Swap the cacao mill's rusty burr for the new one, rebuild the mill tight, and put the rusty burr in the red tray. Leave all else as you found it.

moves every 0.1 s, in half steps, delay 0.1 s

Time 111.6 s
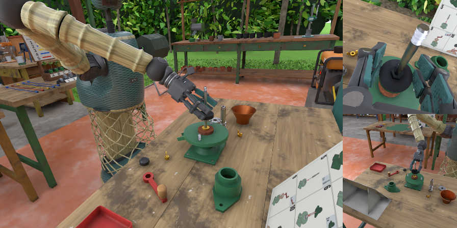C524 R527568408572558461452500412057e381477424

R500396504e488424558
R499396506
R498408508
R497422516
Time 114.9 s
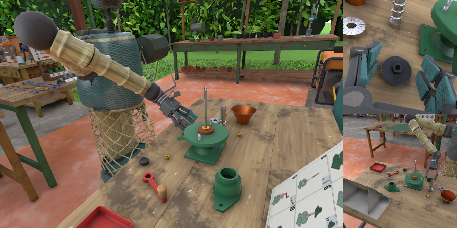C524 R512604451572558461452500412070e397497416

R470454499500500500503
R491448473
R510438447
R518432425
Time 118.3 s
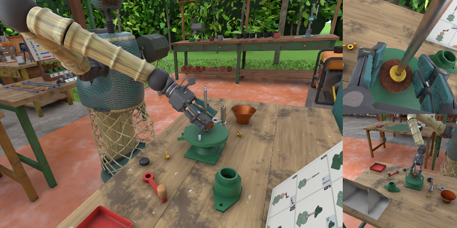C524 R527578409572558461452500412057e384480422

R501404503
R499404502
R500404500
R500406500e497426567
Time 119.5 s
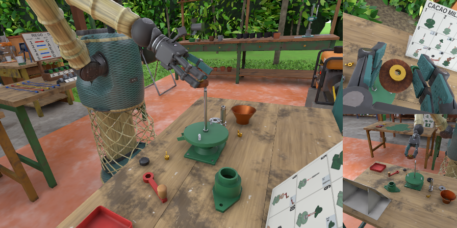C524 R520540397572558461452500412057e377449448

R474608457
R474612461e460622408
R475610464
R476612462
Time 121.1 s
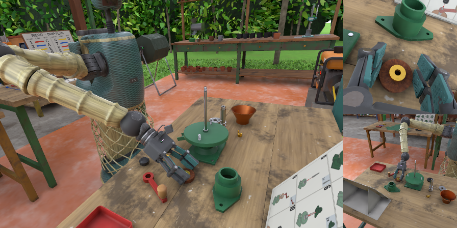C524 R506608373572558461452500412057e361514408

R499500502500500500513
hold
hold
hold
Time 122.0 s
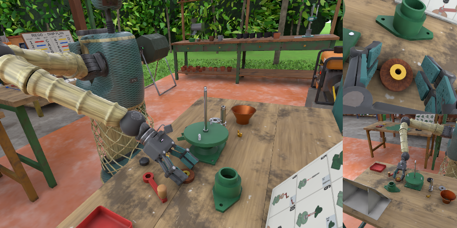C524 R505607374572558461452500412070e359513409

R456448537500498500500
R476434542500496500500
R503424550500494500500
R526424566499490502500
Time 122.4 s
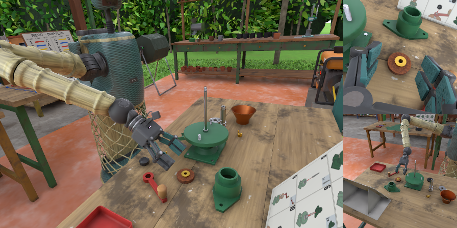C524 R496596382573557462453500411070e348507412

R540428583499488502500e524436520
R547450600500486500500e532458511
R551476611500482500500e543474503
R555494613500482500500e552486498
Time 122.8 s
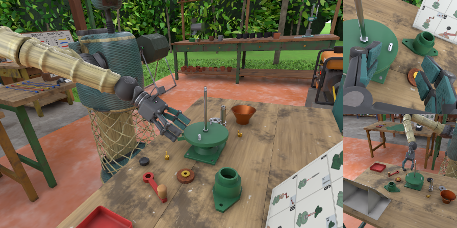C524 R504581399576557468461500408070e353495416

R554500614500482500500e557494496
R554500614500482500500e557492496
R552500614500480500500e565496498
R554508614500480500500e571502496
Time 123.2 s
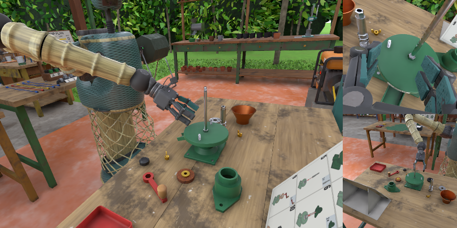C524 R516581424579557478474499404070e365492416

R552520614502482501500e576512494
R549538606503484499500e580530490
R546554598501484498500e580550485
R539560585501486498500e575556487
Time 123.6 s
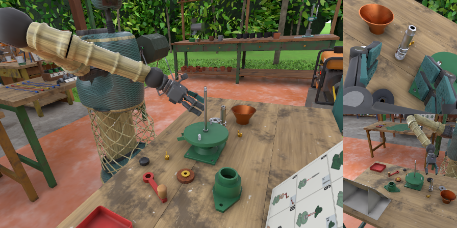C524 R527585449581558489487500401070e383494415

R532558573501488498500e567554490
R523544553500490500500e548542492
R517530535500494500500e531530495
R506516516e512516497
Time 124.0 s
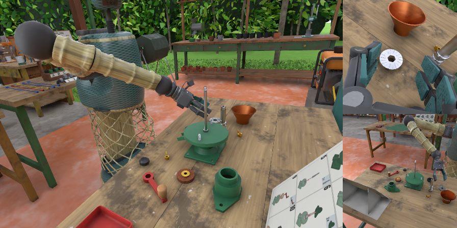C524 R535597465582558496496500400070e398504413

R502504505501498498500
hold
hold
R513510500
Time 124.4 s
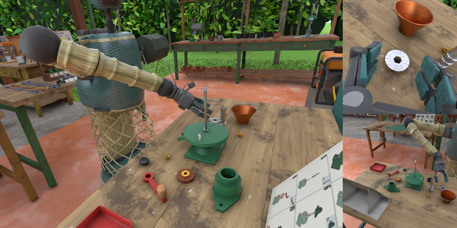C524 R535599467582557498497500400070e399507413

R529522500
R539530501500502500500
R544530501e540538499
R540524499e528550493
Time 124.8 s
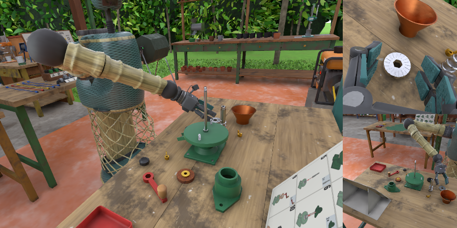C524 R542604467582557497496500400070e408513413

R529518499e520538496
R513510500e510520498
R504502500
R500500500
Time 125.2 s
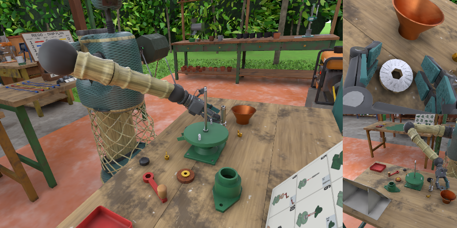C524 R547608467582557497496500400070e410518412

R500500500500500500477
hold
hold
hold
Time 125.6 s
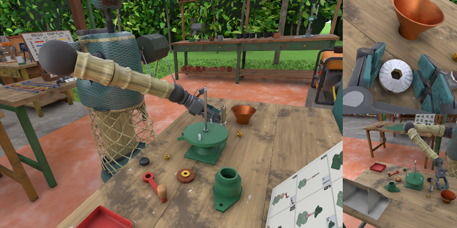C524 R548607467582557497496500400057e410518412

hold
hold
R498480499
R498456495500502500500
R493428483500504500500
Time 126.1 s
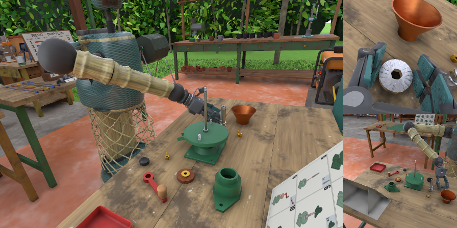C524 R547605466582557497496500400057e410517412

R488408470500508500500
R485392457499510502500e456406523
R483386452499510502500
R480388444500514500500
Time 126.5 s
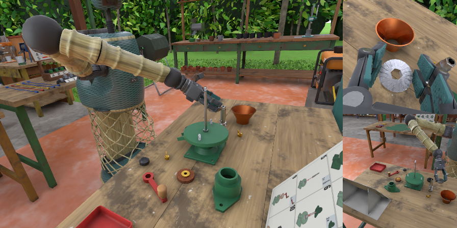C524 R545584459582557492490500400057e402500416

R476392435500516500500
R475398426499518502500e442422532
R474400421499518502500e442430532
R472404420500520500500e445434536
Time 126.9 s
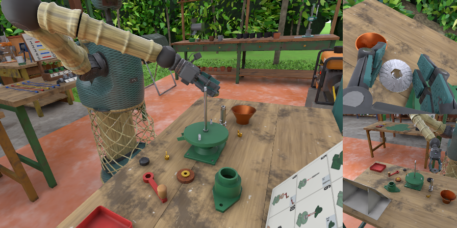C524 R539561444580558482478500402057e389481422

R473404418500520500500e449438538
R471412413499522502500e453450533
R469424408499522502500
R470450410498520499500
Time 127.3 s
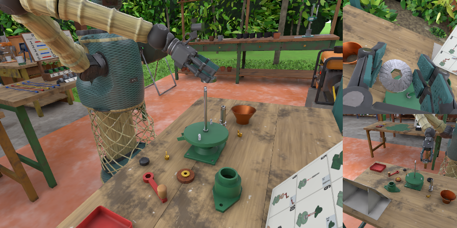C524 R533542425576558471464500407057e377469429

R474476421498520499500
R482508445500514500500e489512490
R490532466500508500500e498524481
R495540482e504524482
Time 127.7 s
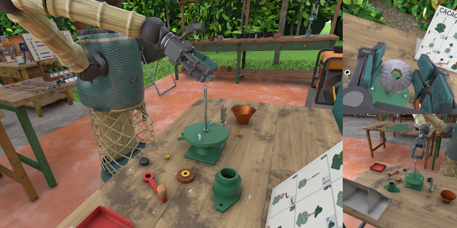C524 R528539410572558462453501412057e372467430

R498536495498502499500e507520486
R499520502e506512492
Re501504498
hold
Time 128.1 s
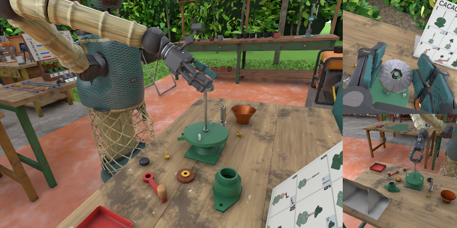C524 R527546408572557461452500412057e373471427

hold
R502518501
R502542501
R500564500e512540475
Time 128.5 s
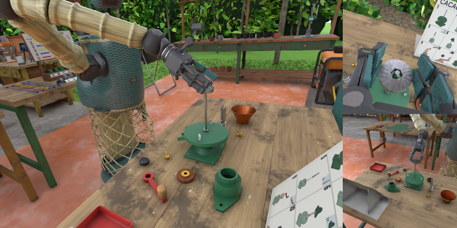C524 R528550409572557461452500412057e374474426

R500576500e513550468
R499582502e516556468
R499584502e516558468
R499582502e516558470
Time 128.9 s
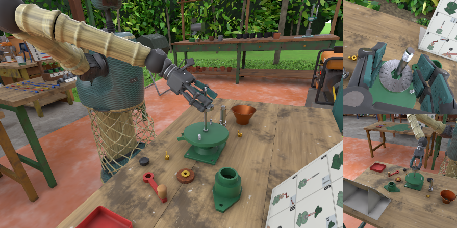C524 R527566409572557460452500412057e376482421

R500580500e517556473
R501564503e514546480
R501542503e509532486
R499518502e505518494
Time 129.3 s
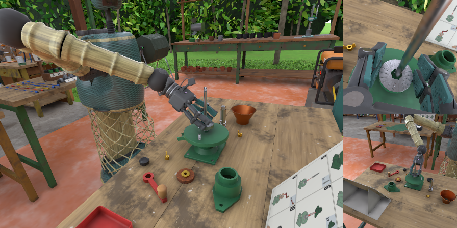C524 R528582409572557461452500412057e380494415

R497504501502502501500
hold
R499496502500500500500
hold
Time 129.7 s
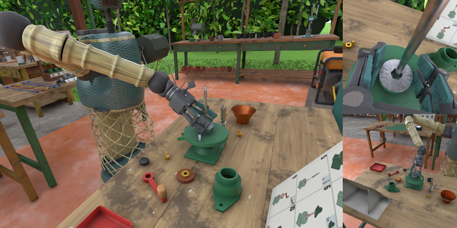C524 R527583409572558460451500413057e380496414

R502500501
R502502501
R499504502
R499508502
